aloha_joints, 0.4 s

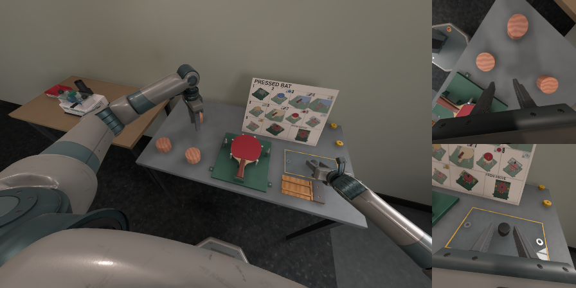R joints 22 52 -49 103 12 -42 -127, 668 -343 867, 77 10 -63, 13 -99 0, 53. L joints 58 39 -56 92 66 -102 -2, 645 287 989, 0 -1 -100, 69 72 0, 51. Torso joints 841. Base. Camera 128 21 1564, 59 18 -79, 29 -96 0
[1.013, 0.688, -0.975, 1.601, 1.148, -1.775, -0.026, 0.40, 0.388, 0.904, -0.853, 1.802, 0.204, -0.725, -2.222, 0.41, 0.841, 0.000, 0.000, 0.000]

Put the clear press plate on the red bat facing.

[1.013, 0.688, -0.975, 1.601, 1.149, -1.775, -0.026, 0.40, 0.394, 0.887, -0.853, 1.776, 0.206, -0.716, -2.234, 0.41, 0.841, 0.000, 0.000, 0.000]
